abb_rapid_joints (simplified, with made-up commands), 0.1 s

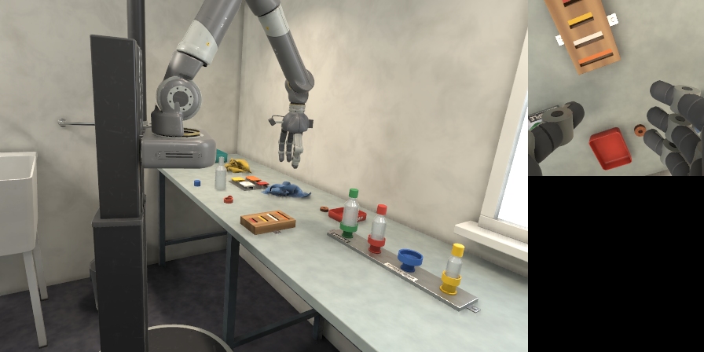R joints -3 19 16 122 -18 44 -72, 483 137 241, 1 3 -100, 12 99 3, 68, tips 0 -47 176, 30 44 178, 0 45 179, -30 44 178. Torso joints 859. Base. Camera 22 -997 482, 29 92 -25, 96 -28 7
MoveAbsJ [-3.0,19.3,15.9,122.3,-17.8,44.4,-71.8], v10, fine, tool0;
g_MoveTo 68.4;
Set_thumb [0.0,-46.9,176.1];
Set_index [30.3,44.2,178.3];
Set_middle [0.0,44.8,178.5];
Set_ring [-30.3,44.4,178.4];
Set_torso [859.2];
Set_base [0.0,0.0,0.0];

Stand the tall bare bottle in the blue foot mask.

MoveAbsJ [-8.0,19.4,17.7,123.2,-18.0,43.4,-66.3], v400, fine, tool0;
g_MoveTo 68.0;
Set_thumb [0.0,-46.5,176.0];
Set_index [30.3,44.2,178.6];
Set_middle [0.0,45.0,178.5];
Set_ring [-30.3,44.3,178.5];
